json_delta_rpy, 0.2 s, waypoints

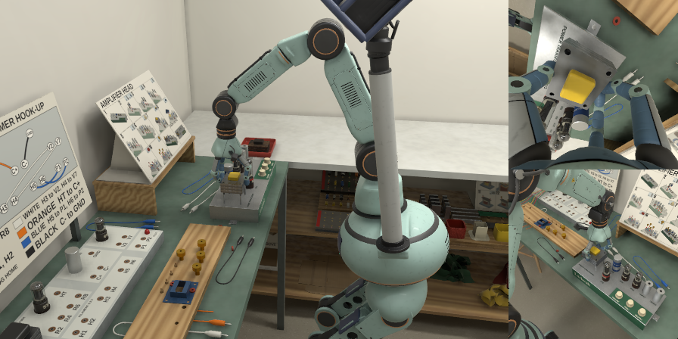R 418 66 977, 2 1 -100, 100 9 3, 49, tips 0 -63 146, 9 16 141, -6 16 141. Base. Camera -87 1375 1668, 27 -86 -42, -96 -29 -1

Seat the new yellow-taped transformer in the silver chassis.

{"arm": {"position": {"x": -0.8, "y": -0.5, "z": -10.0}, "rotation": {"roll": -0.1, "pitch": 0.6, "yaw": 0.0}, "grip": 0.24, "thumb": {"thumb_x": 0.0, "thumb_y": 51.6, "thumb_z": -12.8}, "index": {"index_x": -3.8, "index_y": -32.4, "index_z": -12.9}, "middle": {"middle_x": 4.0, "middle_y": -33.4, "middle_z": -14.2}}, "base": {"forward": -0.2, "left": -0.1, "turn_left": 0.0}}
